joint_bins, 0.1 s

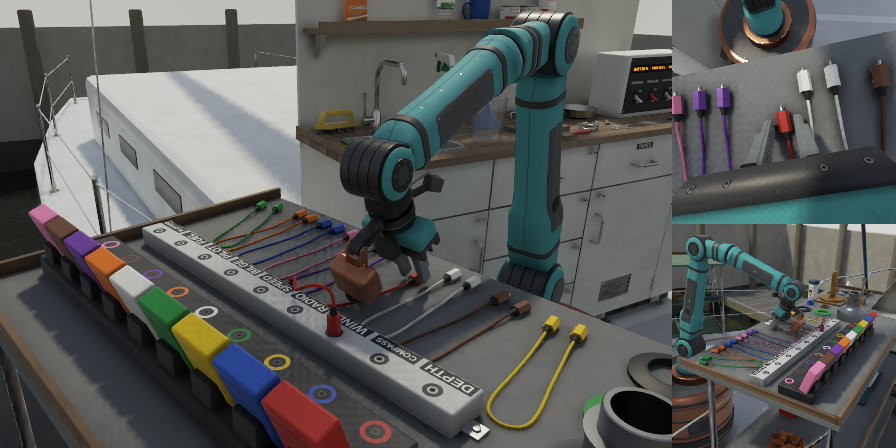R joints 14 7 102 1 98 2, 594 -129 22, -46 13 -88, 28 96 0, 28. Camera 1389 131 436, -83 -42 -37, -46 89 0

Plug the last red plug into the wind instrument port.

128 128 128 128 128 128 64
